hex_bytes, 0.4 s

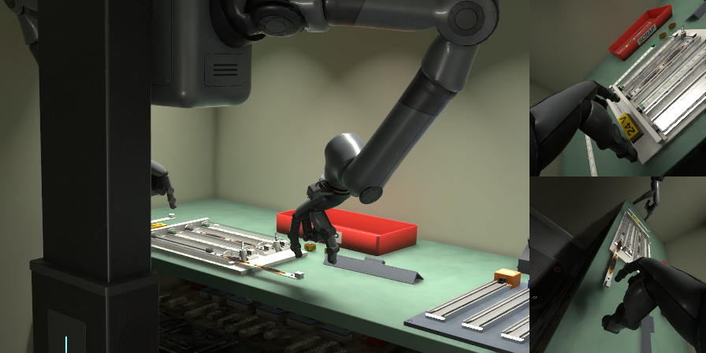R 109 391 1466, 16 99 5, -61 6 79, 46, tips 17 4 122, 27 89 124, 6 44 74, -13 40 67. L -262 379 1835, 1 100 0, -78 1 -63, 64, tips 17 9 123, 28 -99 126, 6 -44 75, -13 -40 67. Base. Camera 1331, 0 16 99, 100 -2 0

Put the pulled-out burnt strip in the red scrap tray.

51766474C81A895BE885E800800800800800800800800800800800800B6E7BA7F17FD80B71B99C80475977C7F18B3748800800800800800800800800800
